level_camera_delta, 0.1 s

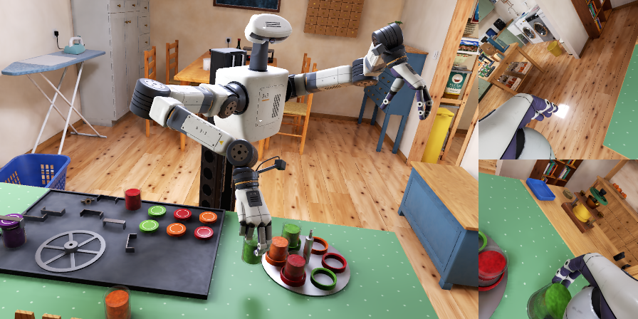R 90 553 722, -1 100 -1, 35 0 -94, 48, tips 15 14 124, 23 76 125, 6 77 125, -10 43 56, -22 42 51. L 521 269 1040, 0 100 0, -75 0 66, 96, tips 15 12 123, 21 -106 124, 4 -106 125, -13 -107 122, -28 -104 102. Base. Camera 684, 4 42 91, 100 -9 0

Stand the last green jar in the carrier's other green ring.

R518495496501501499485t501522496i499489498m500488497r500500500l501499501 L501500500500500500500 B500500500
